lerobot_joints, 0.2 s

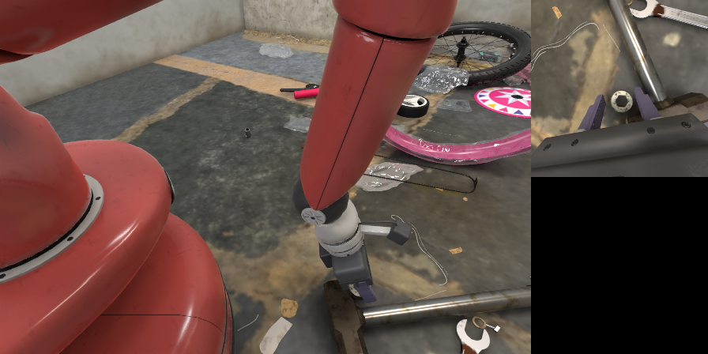R joints 49 67 13 122 -155 35 -18, 394 -278 36, 24 -31 -92, -80 -60 0, 52. Torso joints 32. Camera 87 -365 523, 54 55 -63, 66 -74 -8
{"j1.pos": 49.3, "j2.pos": 67.3, "j3.pos": 12.8, "j4.pos": 121.6, "j5.pos": -154.5, "j6.pos": 34.9, "j7.pos": -17.9, "grip.pos": 47, "t1.pos": 32.0}

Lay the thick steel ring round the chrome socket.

{"j1.pos": 49.5, "j2.pos": 69.6, "j3.pos": 12.8, "j4.pos": 120.3, "j5.pos": -155.3, "j6.pos": 35.8, "j7.pos": -17.7, "grip.pos": 47, "t1.pos": 32.1}
